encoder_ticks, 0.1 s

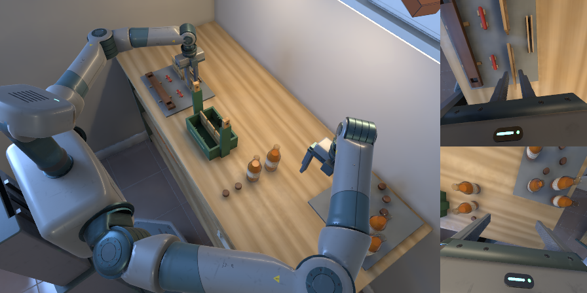R joints 113 53 -101 88 -77 98 -145, 630 -400 268, 0 0 -100, 0 -100 0, 128. L joints 87 48 -87 81 -92 90 -65, 686 382 89, 0 0 -100, 99 -13 0, 28. Torso joints 714. Base. Camera 150 -495 1034, 35 43 -83, 78 -63 0
3335,2651,900,3050,1177,3163,394,128,3034,2596,1055,2967,999,3068,1310,28,714,0,0,2048

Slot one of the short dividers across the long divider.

3335,2651,900,3050,1177,3163,394,128,3032,2597,1055,2968,997,3065,1311,28,714,0,0,2048
